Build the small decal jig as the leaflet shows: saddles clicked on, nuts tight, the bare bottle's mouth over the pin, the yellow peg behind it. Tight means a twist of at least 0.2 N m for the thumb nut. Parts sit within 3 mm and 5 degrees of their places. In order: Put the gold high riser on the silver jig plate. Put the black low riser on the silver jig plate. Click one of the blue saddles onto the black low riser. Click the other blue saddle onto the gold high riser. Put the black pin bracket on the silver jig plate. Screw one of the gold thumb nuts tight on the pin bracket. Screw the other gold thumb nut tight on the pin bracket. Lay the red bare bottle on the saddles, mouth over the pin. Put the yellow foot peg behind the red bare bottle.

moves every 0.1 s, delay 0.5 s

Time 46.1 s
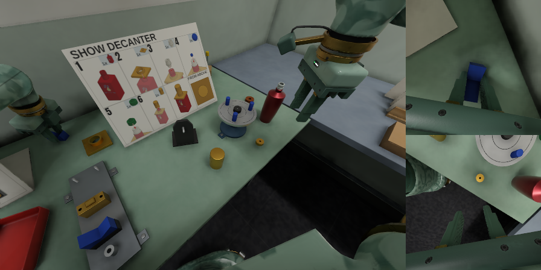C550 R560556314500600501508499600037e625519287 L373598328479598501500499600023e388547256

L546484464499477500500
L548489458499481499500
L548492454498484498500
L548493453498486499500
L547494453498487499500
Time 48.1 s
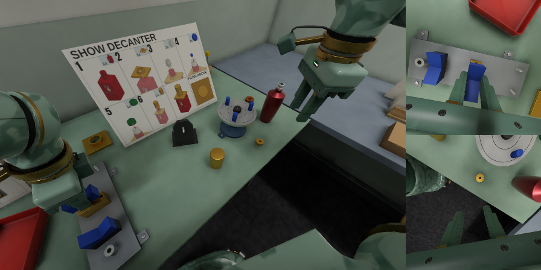C550 R560557314500600501508499600037e625519287 L436583271485598487436500577023e381524246

L499504500
L499505500
L499505500
L499505500
L500504500
L500504499
L500505499
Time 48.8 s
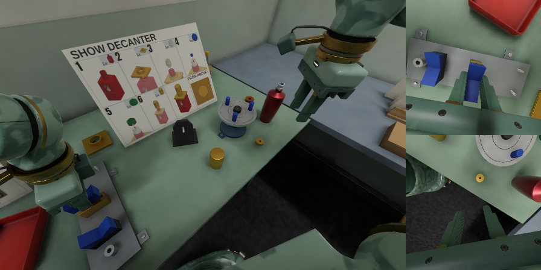C550 R560557314500600501508499600037e625519287 L436585271485598487436500577023e381526246

L500505499
L500505500
L500505500
L500507500
L500510500
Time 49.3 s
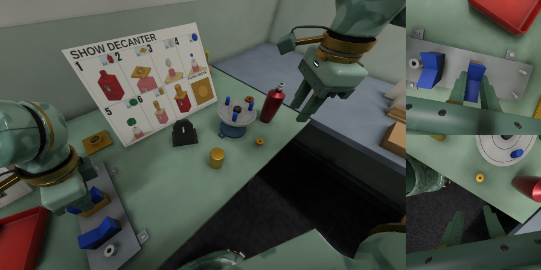C550 R560557314500600501508499600037e625519287 L436587271485598487436500577023e380528246

L500510499
L500510499
hold
hold
L500505499
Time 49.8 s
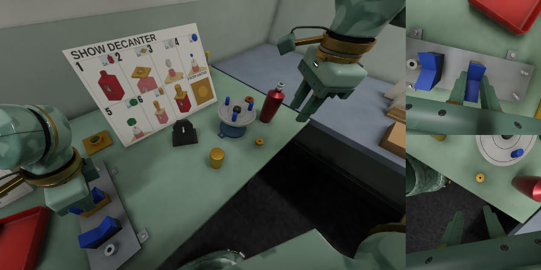C550 R560557314500600501508499600037e625520287 L436588271484598487436499577023e380528247

L500501499500500500513
L500500499
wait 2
L500496499
L500483500
L502467501
L508456507500502499500
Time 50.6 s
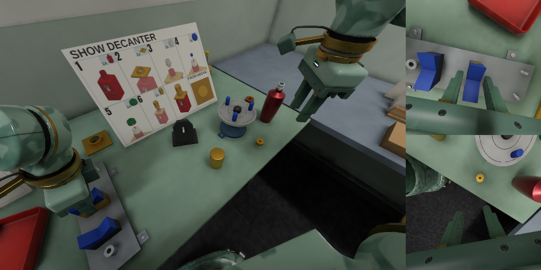C550 R560556314500600501508499600037e625519287 L436588270484598487436499577036e381528246

L517453515501504498496
L528462527502507497500e524478524
L537473536502510497500e532487535
L543483541502512496500e536495539
L545487543503513496500e538501538
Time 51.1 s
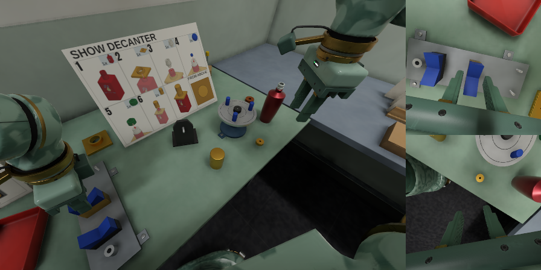C550 R560556314500600501508499600037e625519287 L436579271484598488436499577036e382519246

L545489543503513495500
L545489543503512495500
L544490542503512495500
L544490541503512495500
L540492538502511495500
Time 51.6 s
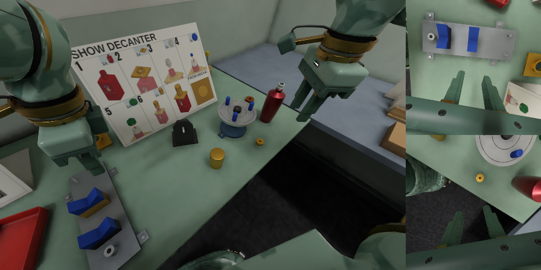C550 R560557314500600501508499600037e625519287 L453563288488599493449500586032e398512262

L536496534502510496500
L529502528502509497500e532517515
L522507521502506497500e523518511
L513507511502503498500
L505503504
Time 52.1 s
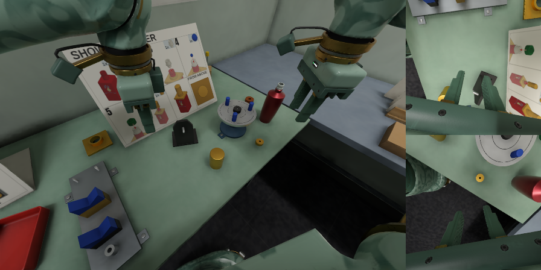C550 R560557314500600501508499600037e625519287 L476558310495600498469500595032e420514276

hold
hold
hold
hold
L500511500500501500500
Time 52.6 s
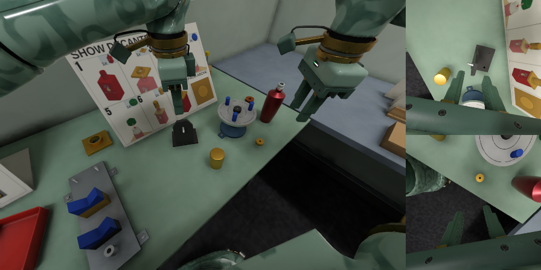C550 R560557314500600501508499600037e625519287 L487558321499600500480500598032e430519281

L500523501
L500529502500501499500
L500527501
L500523499500500500500
L500518499
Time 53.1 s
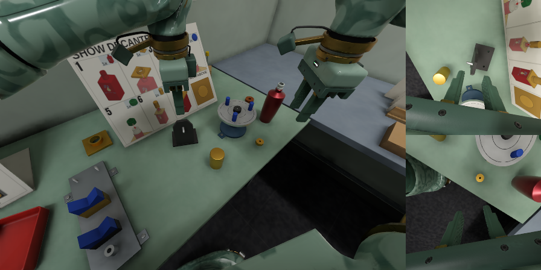C550 R560557314500600501508499600037e625519287 L487560321500600501480499598032e430521281

L500510499
hold
hold
L500499500500500500468
hold
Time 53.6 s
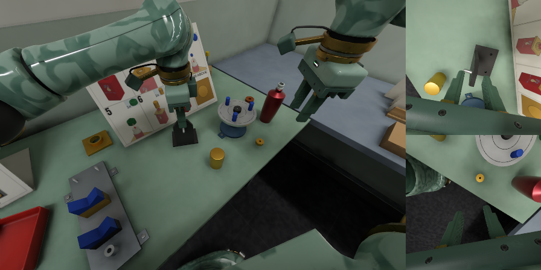C550 R560557314500600501508499600037e625519287 L487573322500600500481500598032e429530282

hold
hold
hold
hold
L495486496500499500500
L487473491500497500500
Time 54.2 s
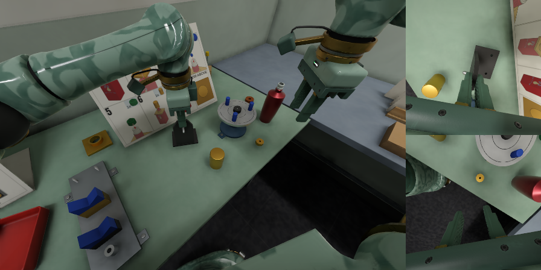C550 R560557314500600501508499600037e625519287 L487574322500600500481500598008e429531282

L471472482500493500500
L456480472500490500500e452485480
L447488467500488500500e444491473
L446492466500487500500
L446494466499487500500
L446494466499487500500
L446494466499487500500
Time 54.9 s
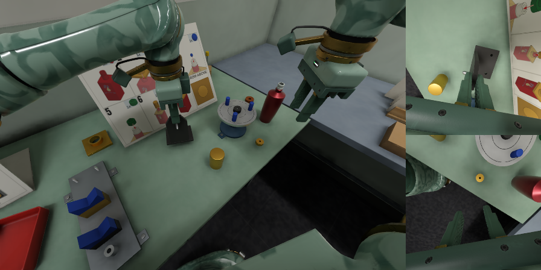C550 R560557314500600501508499600037e625519287 L479566317500600500474500597008e416523277

L447495466500488500500e459500453
L451496468500489500500
L456498472499489501500
L464502477499491501500
L473505482500494500500
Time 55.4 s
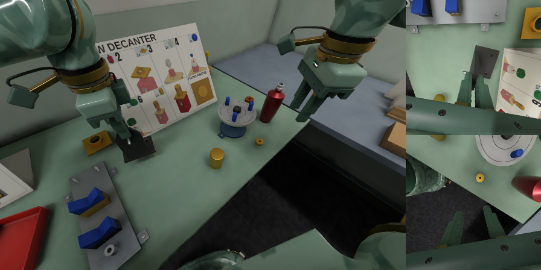C550 R560557314500600501508499600037e625519287 L451563299501600500453500588008e390520257

L484505489500497500500
hold
hold
hold
hold
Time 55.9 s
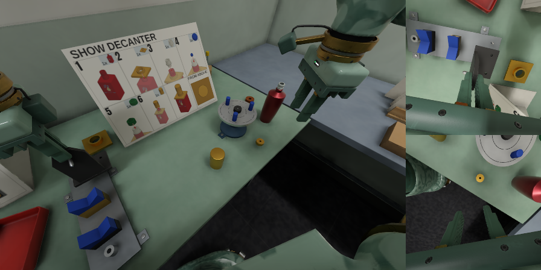C550 R560556314500600501508499600037e625519287 L429563285500600500437500578008e376522236

L499501499
L500503499
L500504499
L500505500
L500505500
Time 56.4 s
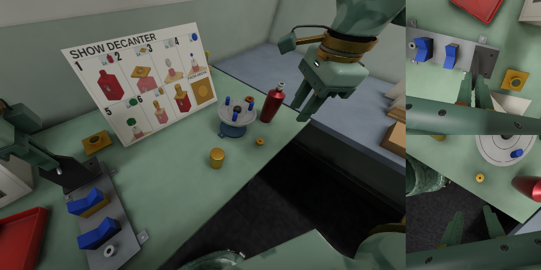C550 R560556314500600501508499600037e625519287 L426564283500600500436500577008e375523235

L500505499
L500504499
L500504499
L500504500
L500505500
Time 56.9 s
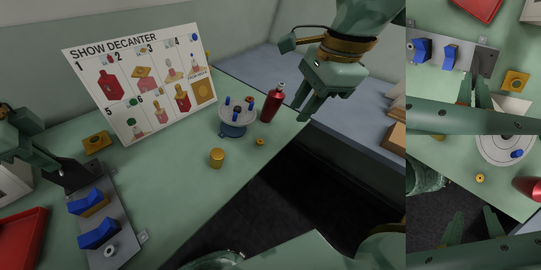C550 R560556314500600501508499600037e625519287 L426567283500600500436500577008e375525234

L500505500
L500504499
L500504499
L501504499
hold
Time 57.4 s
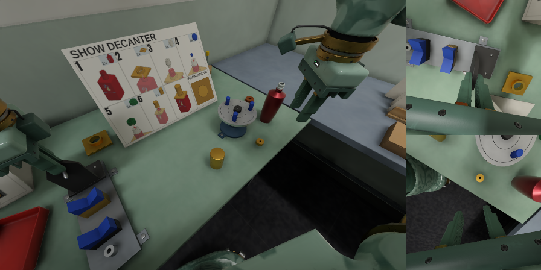C550 R560556314500600501508499600037e625519287 L426569283501600500436500577008e375526234

L500502500
hold
hold
L500500499
L500499499500500500512
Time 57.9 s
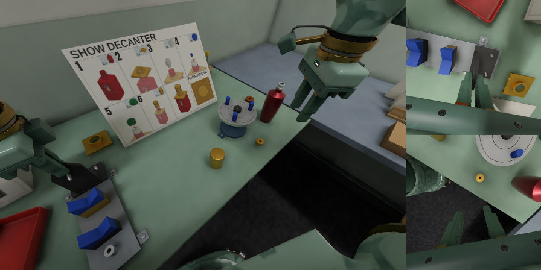C550 R560556314500600501508499600037e625519287 L426572283500600500436500577008e374527235

hold
hold
hold
R499502501500500501500 L500497500
R495516505500502504500 L500484499
R490531510501504508500 L500471498500498500500
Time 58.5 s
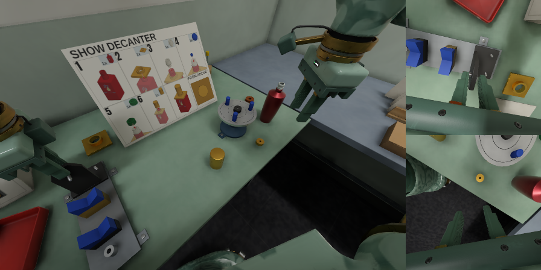C550 R560556314500600501508499600037e625519287 L426572283500600500436500577020e375527234

R487542513501505511500 L496467495500489500500
R486544514501505512508 L490471491500480500500
R488541512501504510500 L486481488500474500500
R491533508502503508500 L485490486500472500500
R496519504502502505500 L485494486499472500500
